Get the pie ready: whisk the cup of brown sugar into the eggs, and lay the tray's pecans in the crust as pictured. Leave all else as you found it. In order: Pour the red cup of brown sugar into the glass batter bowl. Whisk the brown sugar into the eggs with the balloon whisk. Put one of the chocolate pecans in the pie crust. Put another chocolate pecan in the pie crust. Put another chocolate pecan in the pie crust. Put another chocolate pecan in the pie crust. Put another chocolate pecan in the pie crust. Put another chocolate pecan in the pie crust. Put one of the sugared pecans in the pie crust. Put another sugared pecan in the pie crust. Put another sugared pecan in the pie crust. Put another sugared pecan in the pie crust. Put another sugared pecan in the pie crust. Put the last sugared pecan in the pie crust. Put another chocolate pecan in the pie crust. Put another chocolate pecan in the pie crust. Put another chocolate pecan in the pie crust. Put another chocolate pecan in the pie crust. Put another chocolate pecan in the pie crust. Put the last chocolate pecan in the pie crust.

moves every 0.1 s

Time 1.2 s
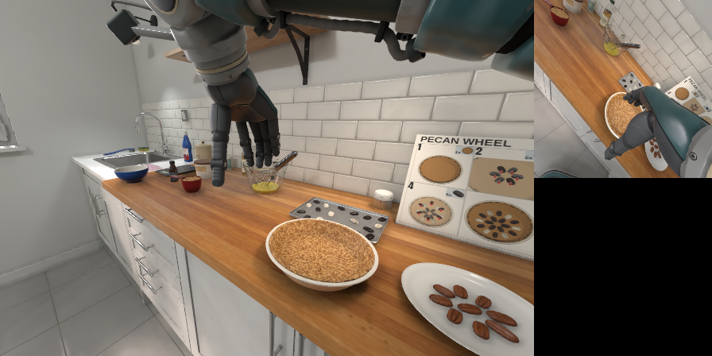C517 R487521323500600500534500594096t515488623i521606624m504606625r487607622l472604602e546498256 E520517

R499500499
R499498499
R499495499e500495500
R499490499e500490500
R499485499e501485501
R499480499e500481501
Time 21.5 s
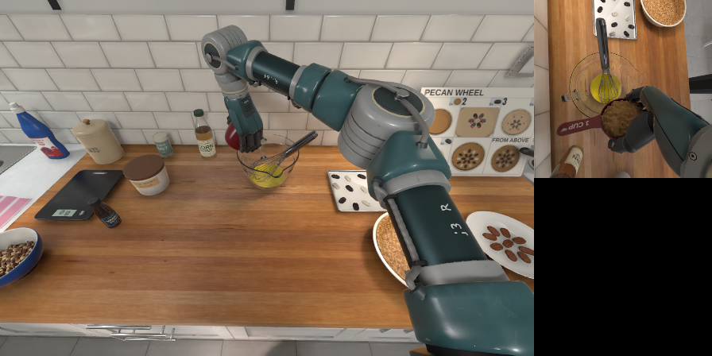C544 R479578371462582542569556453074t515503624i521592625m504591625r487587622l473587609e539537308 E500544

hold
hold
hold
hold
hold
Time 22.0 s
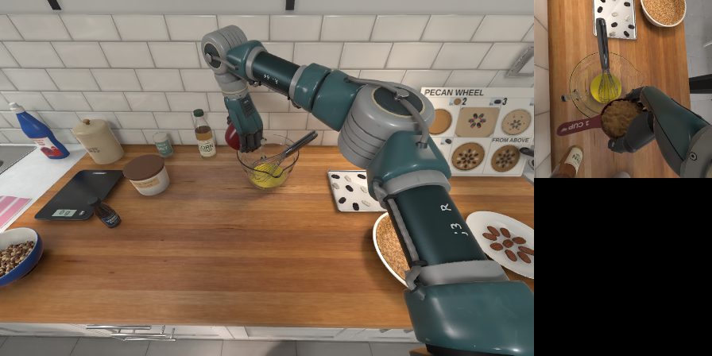C544 R479578371462582542569556453074t515503624i521592625m504591625r487587622l473587609e539537308 E500544

hold
hold
hold
hold
hold
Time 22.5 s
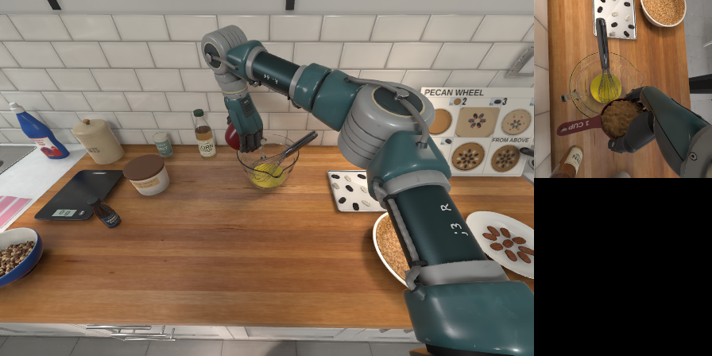C544 R479578371462582542569556453074t515503624i521592625m504591625r487587622l473587609e539537308 E500544

hold
hold
hold
hold
hold
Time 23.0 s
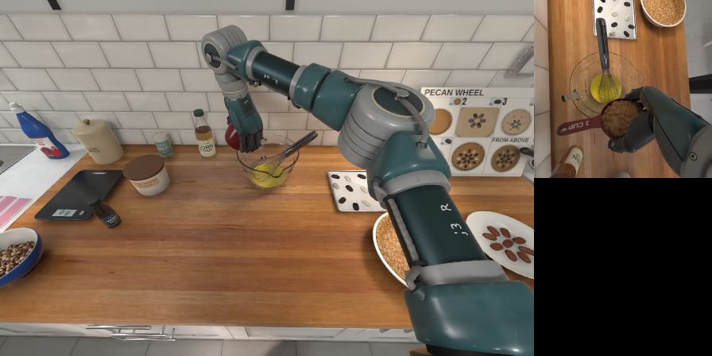C544 R479578371462582542569556453074t515503624i521592625m504591625r487587622l473587609e539537308 E500544

hold
hold
hold
hold
hold
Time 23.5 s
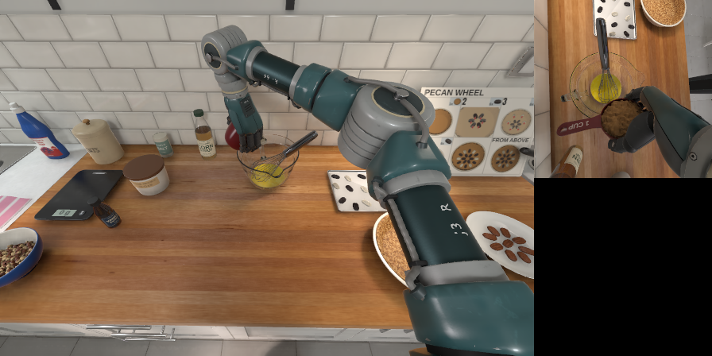C544 R479578371462582542569556453074t515503624i521592625m504591625r487587622l473587609e539537308 E500544

hold
hold
hold
hold
hold
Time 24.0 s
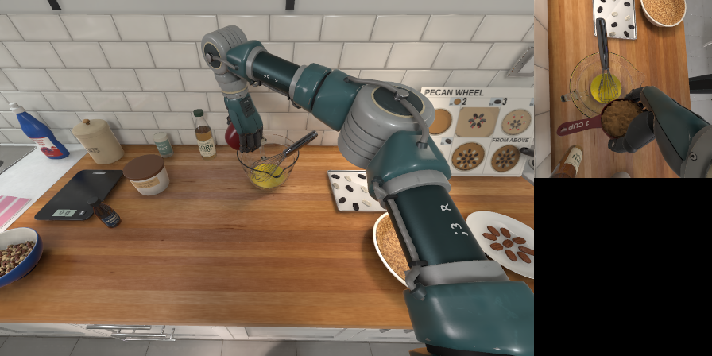C544 R479578371462582542569556453074t515503624i521592625m504591625r487587622l473587609e539537308 E500544

hold
hold
hold
hold
hold
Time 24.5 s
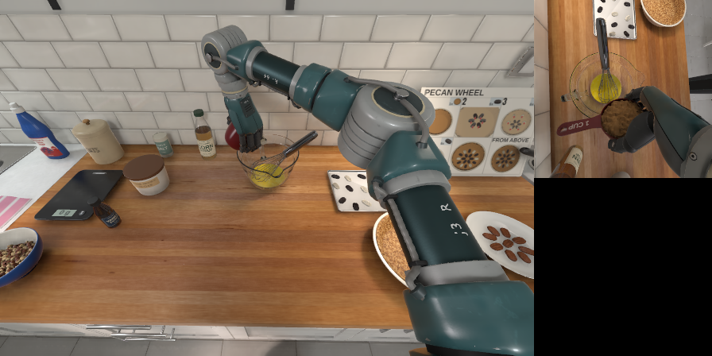C544 R479578371462582542569556453074t515503624i521592625m504591625r487587622l473587609e539537308 E500544

hold
hold
hold
hold
R501500500499503505500
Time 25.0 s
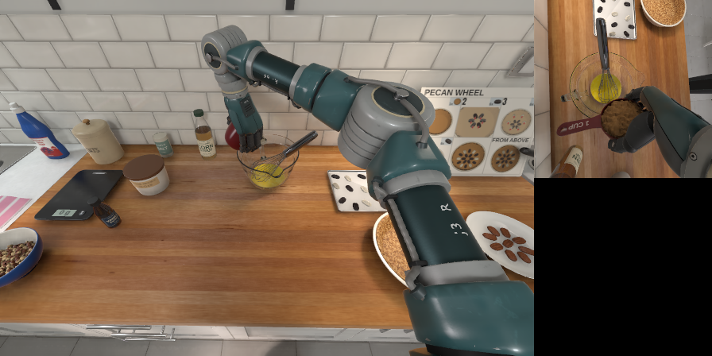C544 R479578371462582542569556453074t515503624i521592625m504591625r487587622l473587609e539537308 E500544

R502501502497506511500
R505502504496508516500
R506501505496509518500
R507500505497510520500
R507498505498511521500
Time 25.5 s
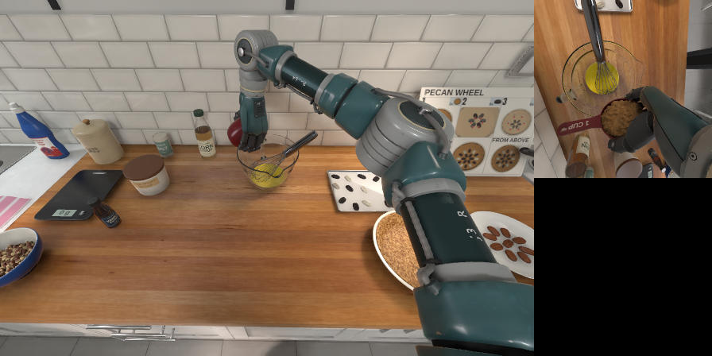C544 R481579374447572544544568441074t515503624i521592625m504591626r487587622l473587609e548543309 E500544

R508498504499511522500
R508497504500511522500
R508498503500511522500
R508498502501510521500
R509499502502510521500
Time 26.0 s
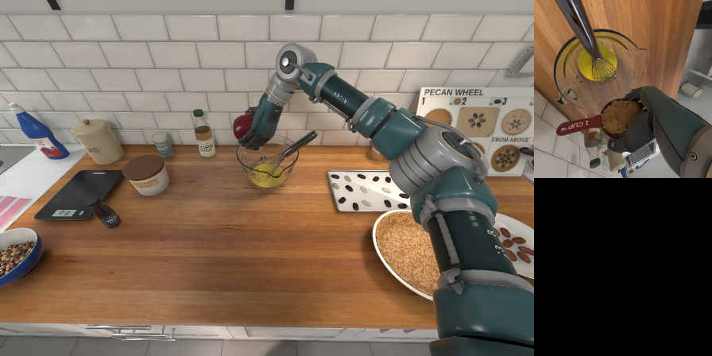C544 R485578377433549556503577436074t515503624i521592625m504591626r487587622l473587609e565553306 E500544

R510498501503510521500
R510498500504511522500
R510498499505511521500
R510500498506510521500
R509500498507510520500
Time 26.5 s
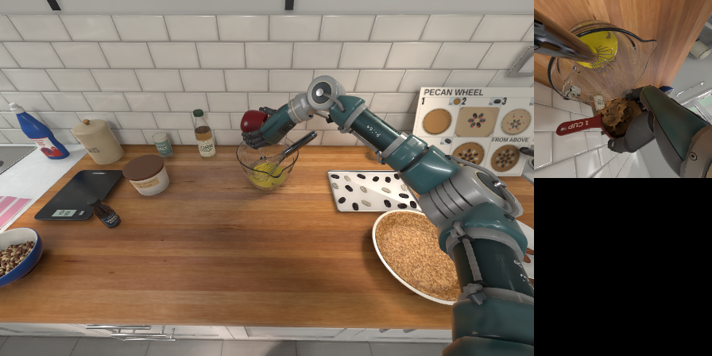C544 R490576379432518571462574445074t515503624i521592625m504591626r487587622l473587609e582567298 E500544

R509501497507510520500
R508501496508511520500
R508503495509511520500
R507502495509510519500
R506502495508508516500
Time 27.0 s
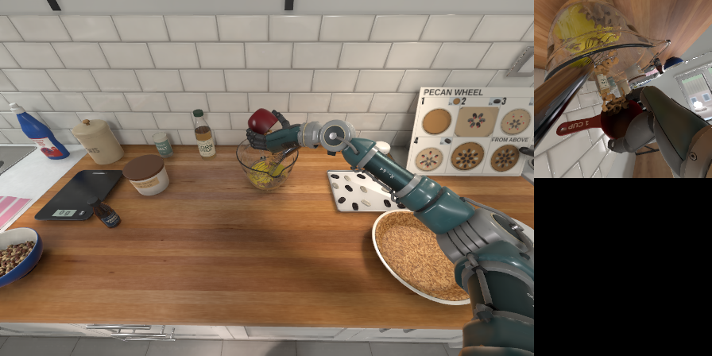C544 R496575378447486583429561465074t515503624i521592625m504591626r487587622l473587609e592582287 E500544

R504502496507507513500
R501501497505505508500
hold
R499500499
hold
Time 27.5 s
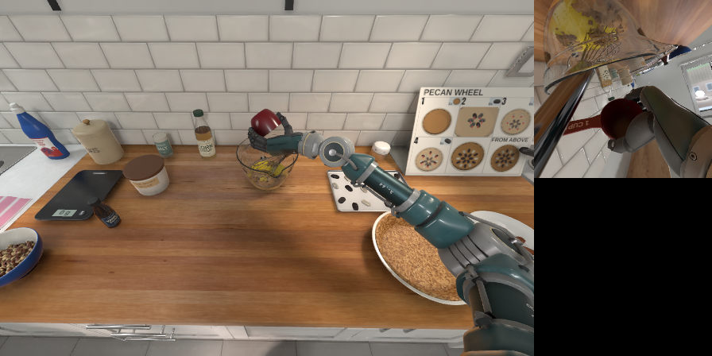C544 R498576378455474586420554475074t515503624i521592625m504591626r487587622l473587609e593587283 E500544

hold
hold
hold
hold
R498499498
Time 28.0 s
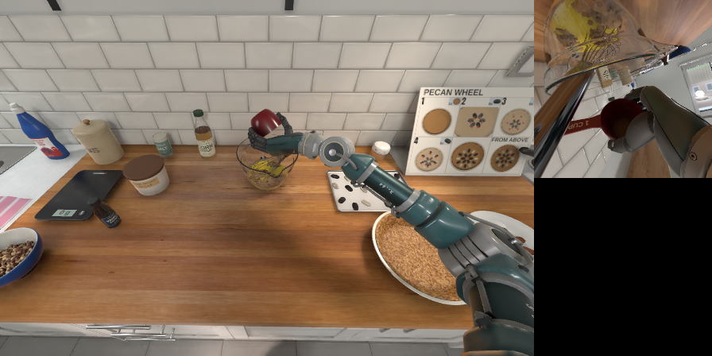C544 R498576378455474586420554475074t515503624i521592625m504591626r487587622l473587609e593587283 E500544

hold
R498499499
R498499499
hold
R498499499500499499500
